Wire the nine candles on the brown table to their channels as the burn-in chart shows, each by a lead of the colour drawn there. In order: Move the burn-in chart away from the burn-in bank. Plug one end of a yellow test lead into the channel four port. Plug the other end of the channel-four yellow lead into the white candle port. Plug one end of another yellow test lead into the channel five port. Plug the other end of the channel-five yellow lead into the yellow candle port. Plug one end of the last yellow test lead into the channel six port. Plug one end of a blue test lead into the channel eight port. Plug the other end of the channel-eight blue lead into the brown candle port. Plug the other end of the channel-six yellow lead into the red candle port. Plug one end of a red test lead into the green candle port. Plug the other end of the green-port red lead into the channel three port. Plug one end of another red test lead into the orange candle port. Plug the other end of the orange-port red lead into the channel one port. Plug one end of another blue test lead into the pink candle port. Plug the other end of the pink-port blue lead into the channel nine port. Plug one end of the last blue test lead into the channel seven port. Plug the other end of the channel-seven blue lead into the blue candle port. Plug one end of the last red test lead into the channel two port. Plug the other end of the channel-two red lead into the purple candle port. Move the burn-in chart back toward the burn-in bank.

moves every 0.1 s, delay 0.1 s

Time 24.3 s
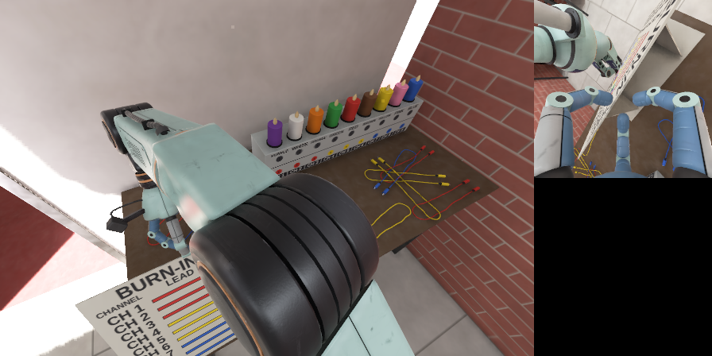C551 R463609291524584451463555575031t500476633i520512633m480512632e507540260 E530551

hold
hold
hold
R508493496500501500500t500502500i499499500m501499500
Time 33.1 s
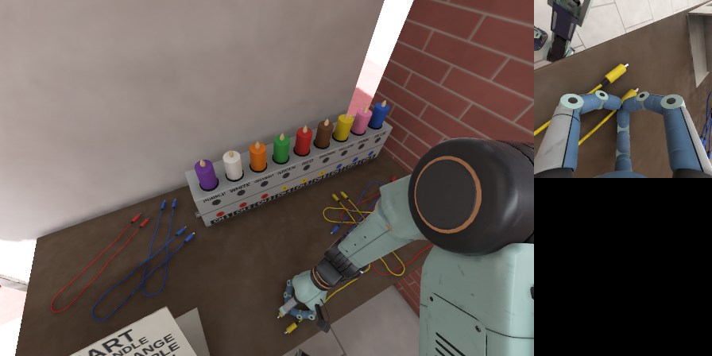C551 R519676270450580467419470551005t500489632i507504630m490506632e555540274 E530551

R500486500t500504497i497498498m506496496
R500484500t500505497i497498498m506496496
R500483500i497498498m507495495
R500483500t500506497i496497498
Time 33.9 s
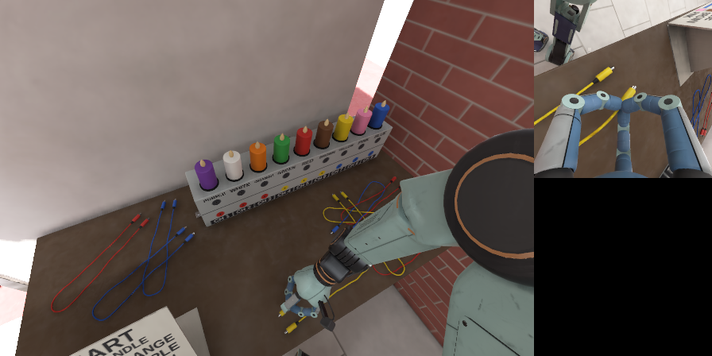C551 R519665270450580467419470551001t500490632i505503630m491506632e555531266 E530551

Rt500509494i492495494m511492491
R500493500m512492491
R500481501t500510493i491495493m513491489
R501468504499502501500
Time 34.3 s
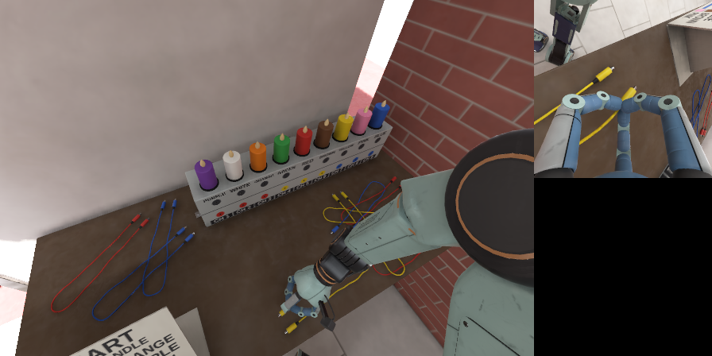C551 R519664270450580467419470551001t500490632i505503630m491506632e556531265 E530551

R502458508499505501500t500511492i490494492m514490488
R504456516498511502500t500512491i489493491m515490487
R506460526496518504500m516490486
R507471533494523505500t500513491i488493490m516489486
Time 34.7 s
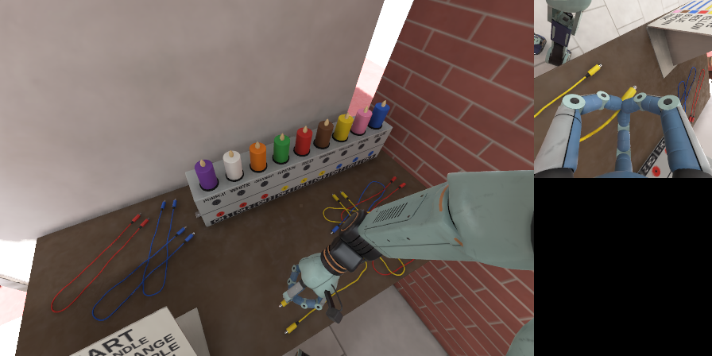C551 R519647274446579471425470558001t500490633i505503630m491506633e557521252 E530551

R508483537494526505500t500513490i487492489m517489485
R508493537494527505500t500514489i486492488m518488484
R507500536494526505500t500515489i486491487m519488483
R507505536495526505500t500515488i485491486m519488482
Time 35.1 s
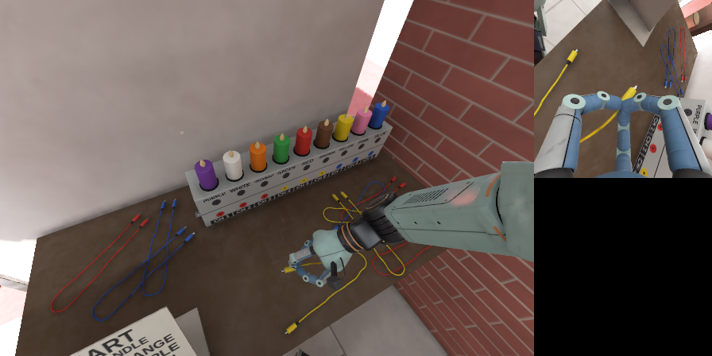C551 R522638289433573487453472584001t500491633i504503630m492506633e561520250 E530551

R507508537495526504500t500516488m520487481
R507511537495526504500t500516487i484490485m520487480
R507514538495527504500t500517486i483490484m521486479
R507516538495527504500
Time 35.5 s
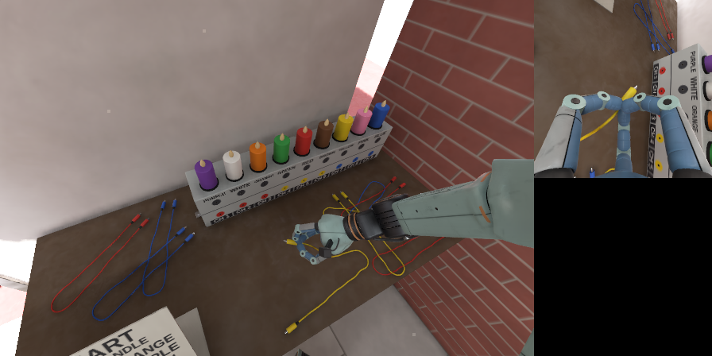C551 R525641306427568508490478597001t500491633i504503630m492506633e564524256 E530551

R506518538495527504500t500518485i482489482m522486477
R505519539495527504500
R505521539495526504500
R504523541495526504500
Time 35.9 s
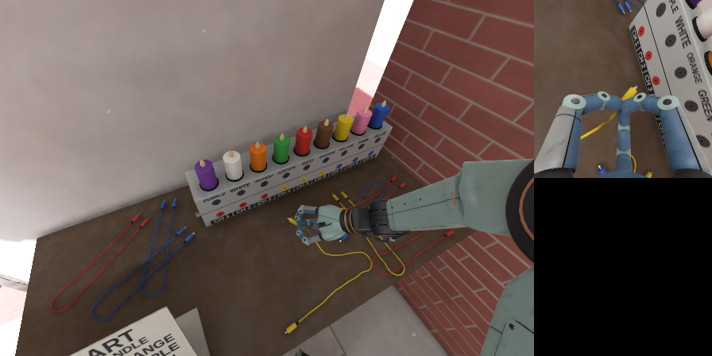C551 R528649323431566530530487595001t500491633i504503630m492507633e566531263 E530551

R503525543495527504500
R500525543496524504500
R498524541497520503500
R495519534498514501500
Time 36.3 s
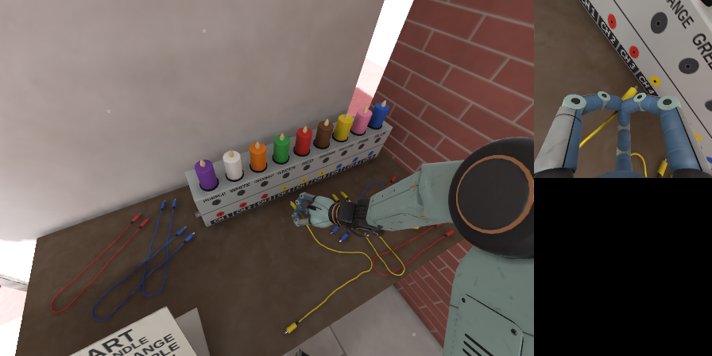C551 R529659342442565549562497578001t500491633i504503630m492507633e564540273 E530551

R494513525499507500500
R495507515
Rt500516487i484490485m520486480
R499500501t500515489i486491488m519488483
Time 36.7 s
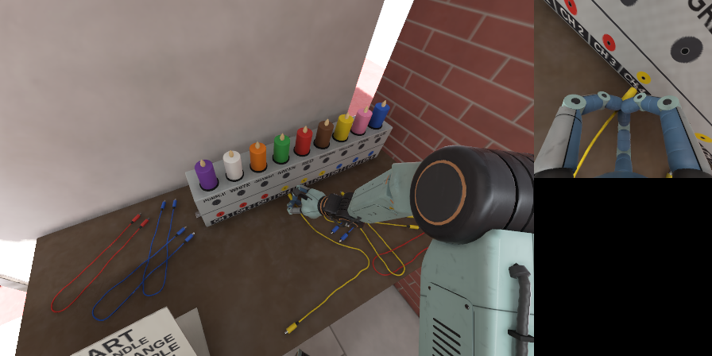C551 R528665354447565554572500570000t500491633i504503630m492507633e561547278 E530551

Rt500513490i487492490m517488485
Ri487492489
R499500503t500514489m517488484
R498500507500500499500
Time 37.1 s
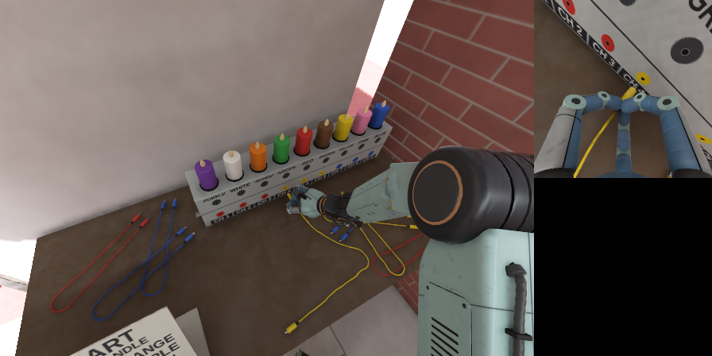C551 R527665354447565555572500569000t500491634i504503631m492506634e561547279 E530551

R497501509499499498500
R496502509
R497501507499499499500
R498500504
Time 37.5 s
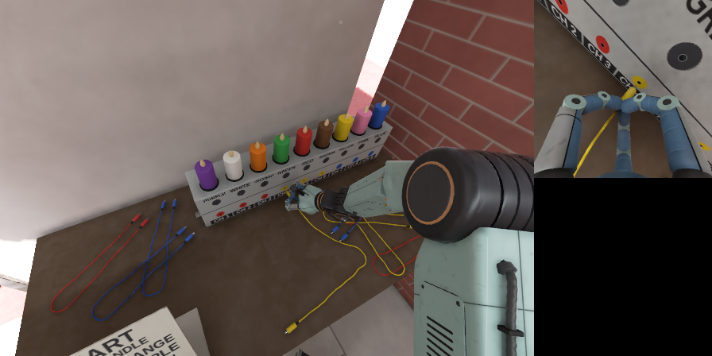C551 R526665357448567553571499570000t500491634i504503631m492506634e560549280 E530551

R499500503
R499500503
R498500504
R497500505
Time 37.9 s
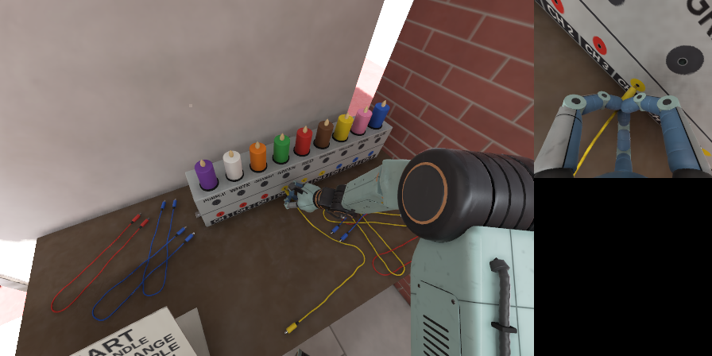C551 R525666359448567553571499571000t500491634i504503631m492506634e559550280 E530551

R497500506
R496499507t500516488i485491487m519487482
R495500509t500517486i483490484m521486479
R495500510t500519485i482489482m523485477
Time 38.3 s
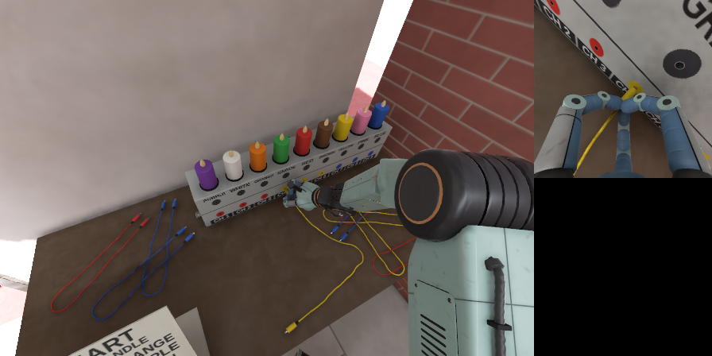C551 R525666361448567553571499571000t500491634i504503630m492506634e558550281 E530551

R495500510m523486476
hold
R497500505
R499500502
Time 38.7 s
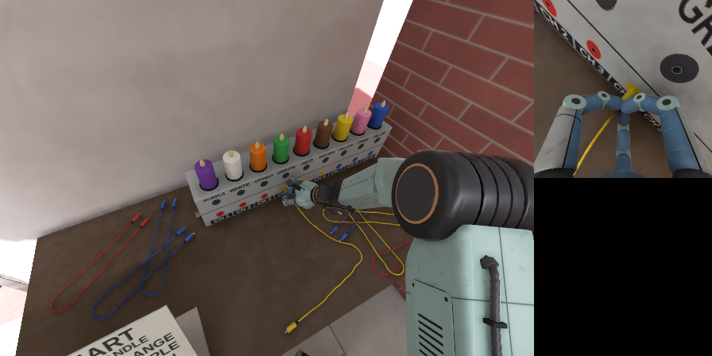C551 R524665362448568552571499571000t500491634i504503630m491506634e558551282 E530551

R500500500
R500501498
R501500498
Rt500515488i486491487m519487482
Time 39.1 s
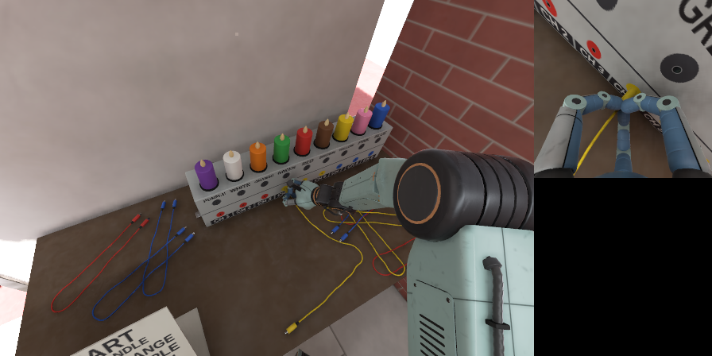C551 R524665361448567553571499571000t500491634i504503631m492506634e558550281 E530551

Rt500516487i485490486m520487481
Rt500517485i483489483m522486478
Rt500519484i481488481m524485476
R500501499t500516486i484490484m520487479
R500500500t500504493i496497493m509493489
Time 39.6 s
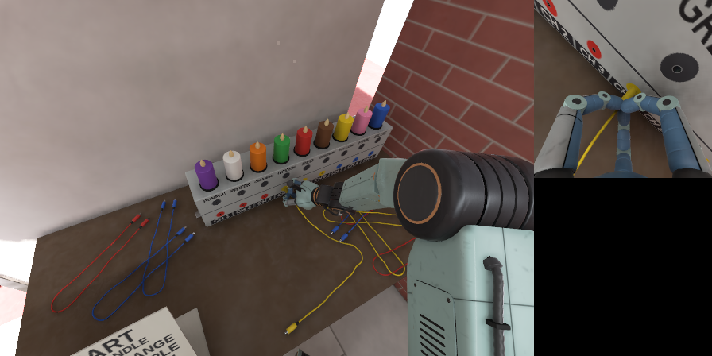C551 R524665361448567553571499571000t500491634i504503631m492507635e558550281 E530551

R501500498t500492497i509504500m495501496
R503499494t500489499i513507502m491504498
R506496490t500489501m489505501
R509492489t500495501m493503502
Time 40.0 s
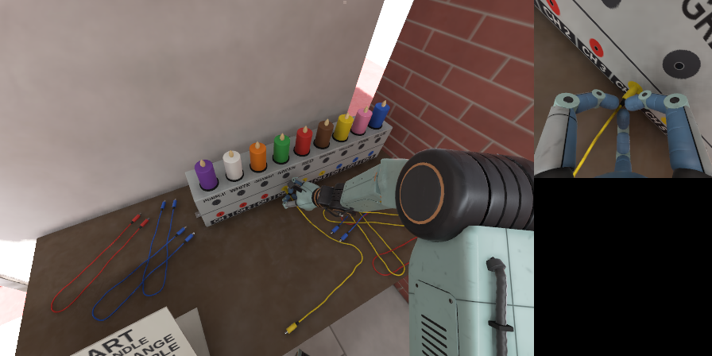C551 R525665360448567553571499571016t500483632i513507631m487508631e559550280 E530551

R510488487m498501501
R511486483
R511483475500497500500
R510481465501493499500
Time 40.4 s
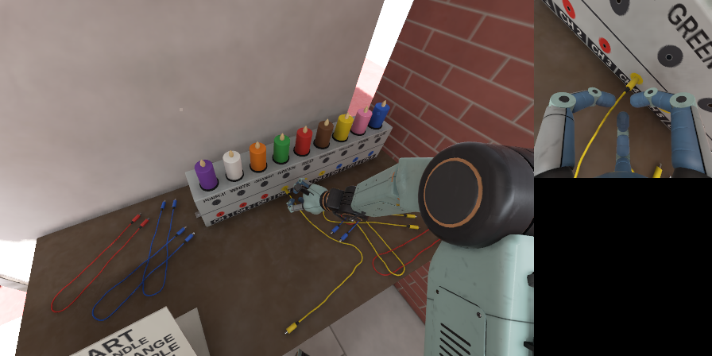C551 R530660353448567553571499571024t500480632i517510633m482510633e561544276 E530551

R509483457503486498500
R507486453504479497500
R505490454504475497500
R504494458504474497500
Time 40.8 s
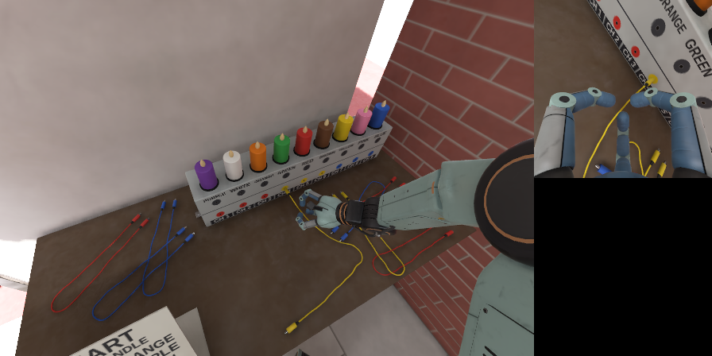C551 R533652334439566543552493585024t500480632i517510633m483510633e566535267 E530551

R503497461505473497500
R502498462505473497500
R501499463505473496500
R501500464505473496500
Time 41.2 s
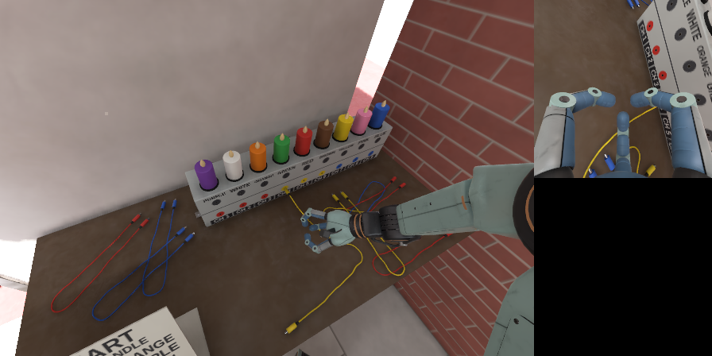C551 R534651316429567523516483597024t500480632i517510633m483510633e569532263 E530551

R500502465504474497500
R500503466504474497500
R500504466505473496500
R499504466505473496500
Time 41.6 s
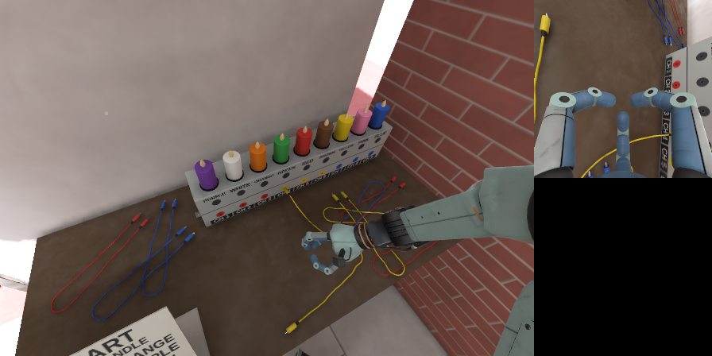C551 R534651300428570501478476594024t500480632i517510633m483510633e570530262 E530551

R499505467505473496500
R499506467505473496500
R498508467505474496500
R497510467505474496500
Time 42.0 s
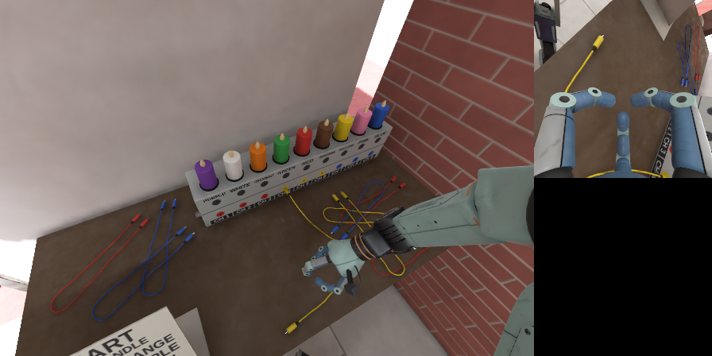C551 R534654285436574480442471576024t500480632i517510633m483510633e568529261 E530551

R497511469504475496500
R497511472504478497500
R496512476503484498500
R495512482502490498500
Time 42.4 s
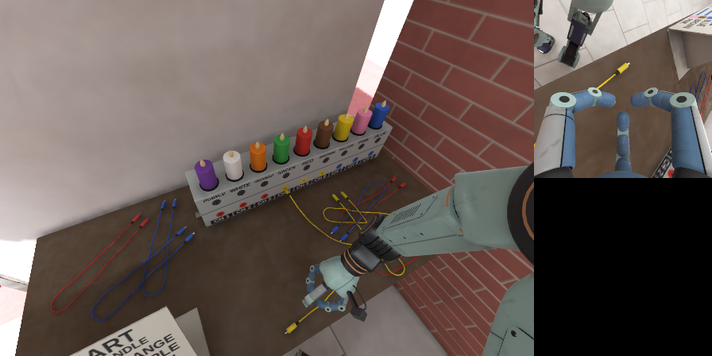C551 R533659272449579466419469550024t500480632i517510633m483510633e564528261 E530551

R496509489501495499500
R498504495500498499500
hold
hold
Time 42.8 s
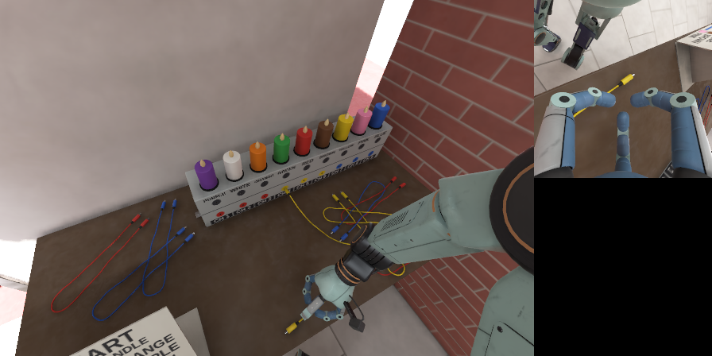C551 R532662267453580463415470543024t500480632i517510633m483510633e562529263 E530551

R500501500
R496508497500501500500
R490515492500502500500
R486521489500503500500
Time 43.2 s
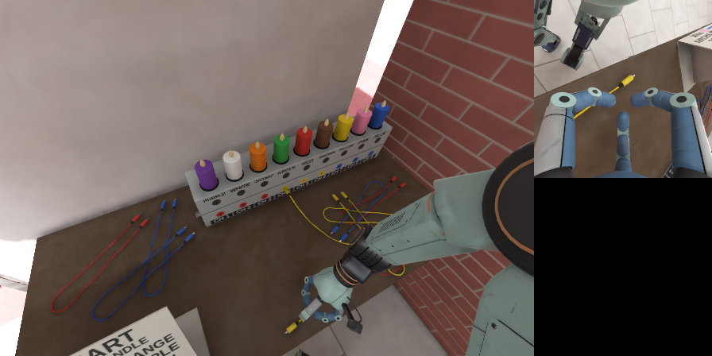C551 R530664266452580463416470544024t500480632i517510633m483510633e562530264 E530551

R485524488500504500500
R487522489500504500500
R490517492
R493512494
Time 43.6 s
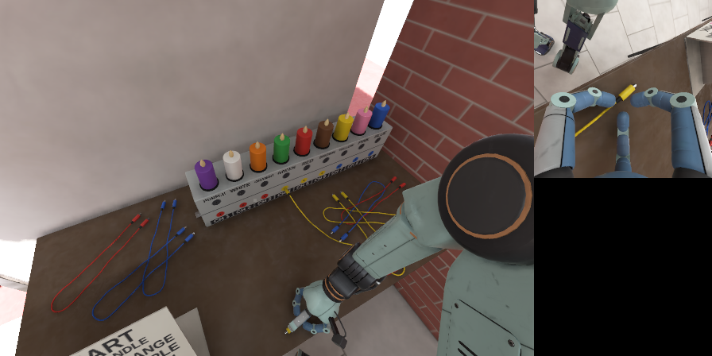C551 R524673262451580465418470549024t500480632i517510633m483510633e560537270 E530551

R495508496500501500500
R497505498
hold
hold
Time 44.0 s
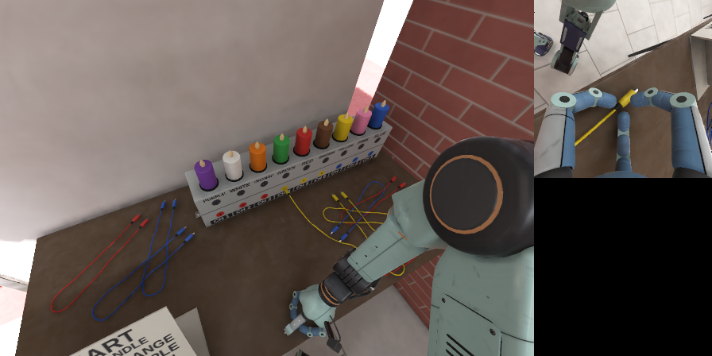C551 R523676261451580466418471549023t500481631i517510633m483511632e558539273 E530551

Rt500504501i496497500m503497500
hold
Rt500504501i496497500m503497500
Rt500504501i495498500m503497500
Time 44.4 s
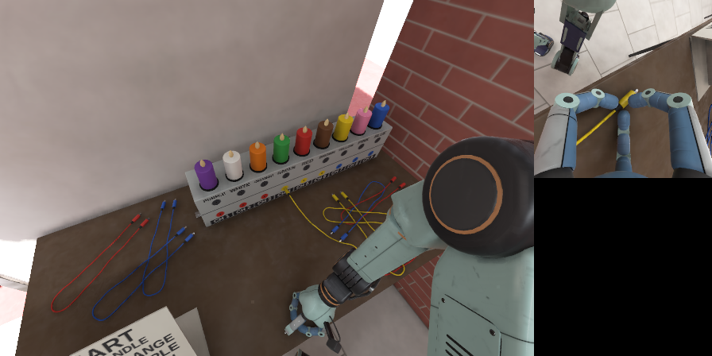C551 R523676260451580466418471549016t500485632i514508633m486509632e558539273 E530551

Ri495498500m503497500
Rt500504501i495498500m503497501
Rt500499501i500499500m503497501
Rt500503497i495497496m504497496
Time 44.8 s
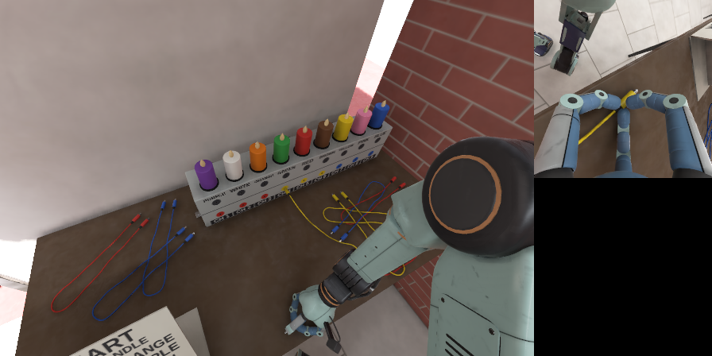C551 R522676260451580466418471549010t500488633i511507633m489508633e558539273 E530551

R499502500t500503497
R499499500i495497497
R499496500i498498500
R499491500
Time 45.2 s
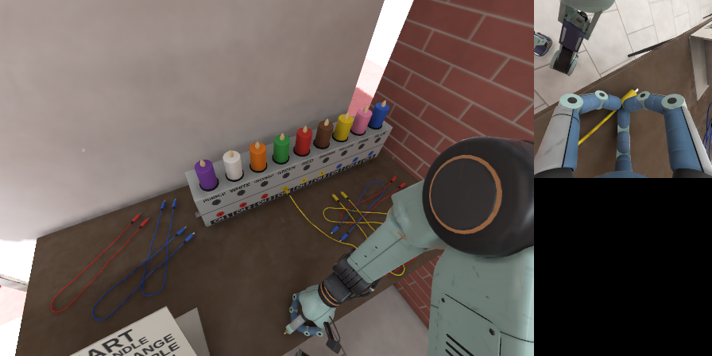C551 R522676260451580466418470549006t500488632i508505630m490507631e558539273 E530551

R500488500t500504498i499499500m504497498
R500485500i496498498m504496498
R500483500t500505498i495498497
R500482500t500506496i495497496m505494496
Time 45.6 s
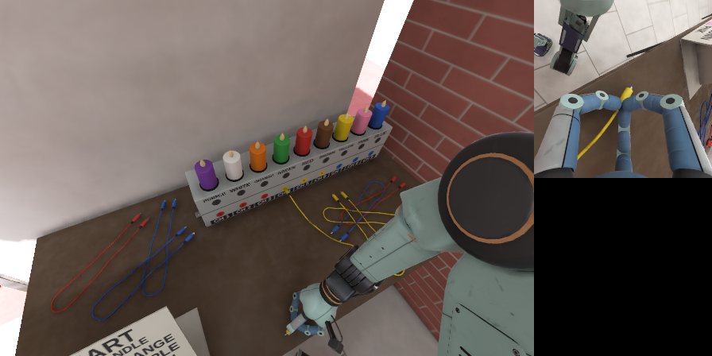C551 R522670260450580466418470549003t500489632i506503630m491507631e558535269 E530551

R500485500i495497497m506494495
R500491500t500506496m507493495
Rt500507496i495497497m508493494
Ri494496496m510493493
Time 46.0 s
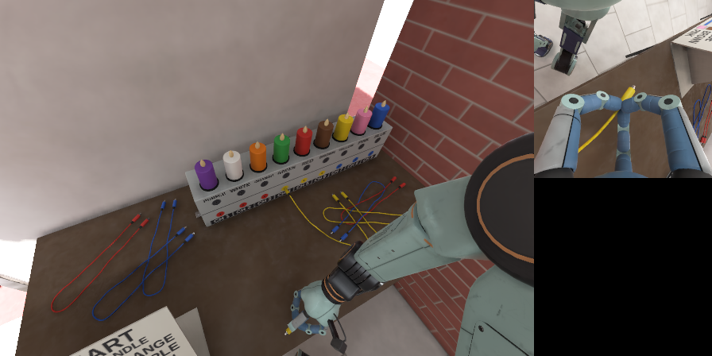C551 R522665260450580466418470549002t500490632i505503629m491506632e558530264 E530551

Rt500508495i493496495m510493492
R500498500501500500500t500509494i492495494m511492491
R500489500503500500500t500510493i491495493m512492490
R499478501506499500500
